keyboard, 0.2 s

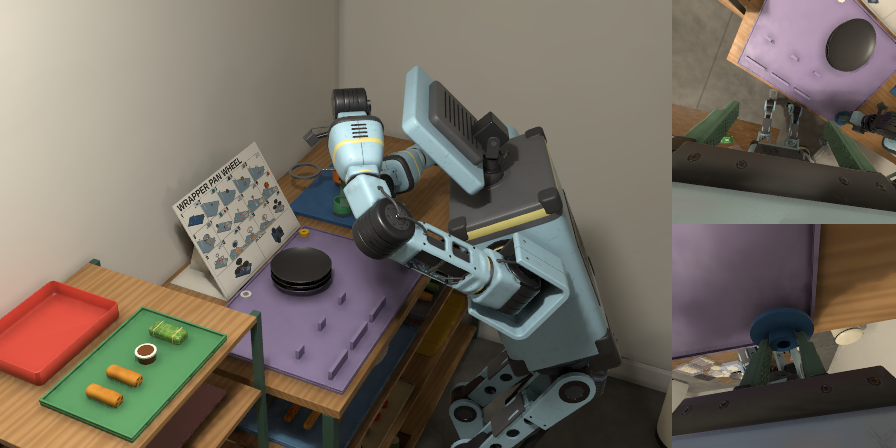R 209 1312 1923, 43 88 -18, 39 0 92, 33. L 30 927 1603, 0 100 0, 10 0 99, 110. Base. Camera 2193, 0 54 84, 100 0 0

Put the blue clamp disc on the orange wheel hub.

R> a13 r22 w35 q8 x33
